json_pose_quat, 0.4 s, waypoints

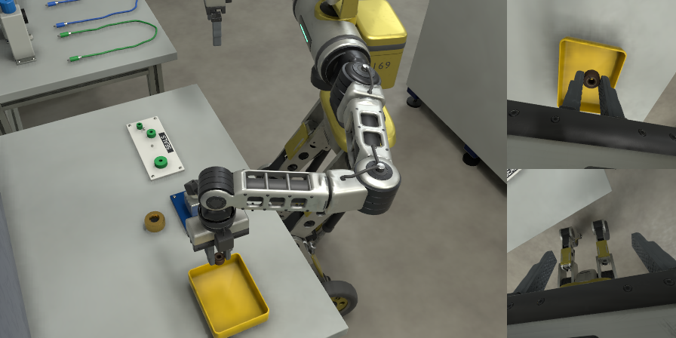R 323 -111 233, 0 0 -100, 0 -100 0, 110. L 393 501 104, 0 -1 -100, -97 -23 0, 23. Base. Camera 456 1141 1054, -13 -67 -73, -99 17 2
{"right": {"position": [0.323, -0.111, 0.233], "rotation": [0.001, -1.000, 0.000, 0.000], "gripper": 0.110}, "left": {"position": [0.393, 0.501, 0.104], "rotation": [0.003, 0.784, -0.621, 0.000], "gripper": 0.023}, "base": [0.000, 0.000, 0.000]}

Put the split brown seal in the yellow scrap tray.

{"right": {"position": [0.323, -0.112, 0.233]}, "left": {"position": [0.391, 0.522, 0.072], "rotation": [0.001, 0.784, -0.621, 0.000], "gripper": 0.014}}
